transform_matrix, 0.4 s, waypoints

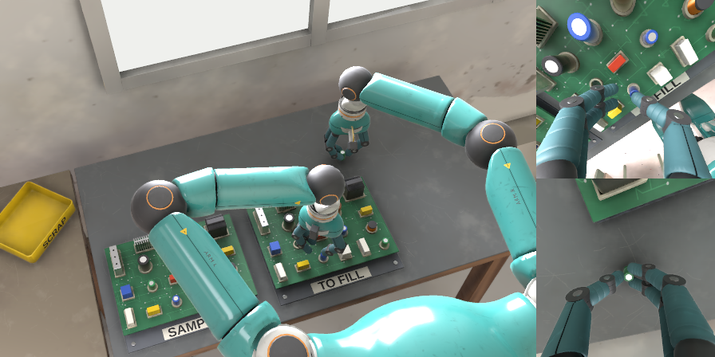R 638 -49 28, 0 0 -100, 14 99 0, 4, tips 0 -10 145, 12 11 146, -12 11 146. L 384 81 60, -1 -2 -100, -62 -78 2, 17, tips 0 17 145, 12 -18 147, -12 -18 147. Base. Camera -244 326 1289, 55 -12 -83, -20 -98 1
right matrix: -0.990 0.140 0.000 0.638 0.140 0.990 0.003 -0.049 0.000 0.003 -1.000 0.028; gripper: 0.004; thumb: 0.000 -0.010 0.145; index: 0.012 0.011 0.146; middle: -0.012 0.011 0.146
left matrix: 0.785 -0.620 -0.007 0.384 -0.620 -0.785 -0.016 0.081 0.005 0.017 -1.000 0.060; gripper: 0.017; thumb: 0.000 0.017 0.145; index: 0.012 -0.018 0.147; middle: -0.012 -0.018 0.147
base: 0.000 0.000 0.000

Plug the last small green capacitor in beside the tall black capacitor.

right matrix: -0.990 0.141 -0.001 0.639 0.141 0.990 0.003 -0.048 0.001 0.003 -1.000 0.032; gripper: 0.000; thumb: 0.000 -0.004 0.142; index: 0.012 0.007 0.145; middle: -0.012 0.007 0.144
left matrix: 0.786 -0.618 -0.001 0.393 -0.618 -0.786 0.003 0.091 -0.002 -0.001 -1.000 0.082; gripper: 0.046; thumb: 0.000 0.035 0.147; index: 0.012 -0.027 0.147; middle: -0.012 -0.028 0.147
base: 0.001 0.000 0.000
